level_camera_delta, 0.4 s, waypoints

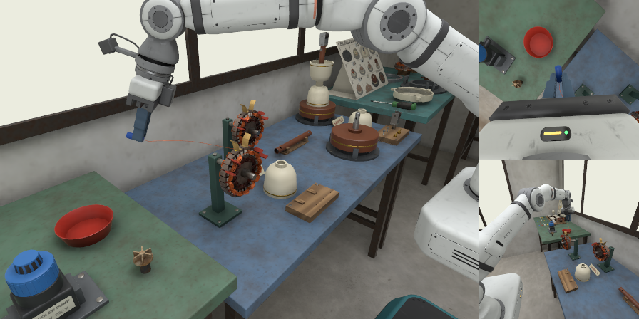R -204 237 569, -35 94 0, 0 0 100, 11. Base. Camera 1267, -1 47 88, 100 2 0

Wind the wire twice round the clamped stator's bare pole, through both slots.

R563481426501488499490 B500500500
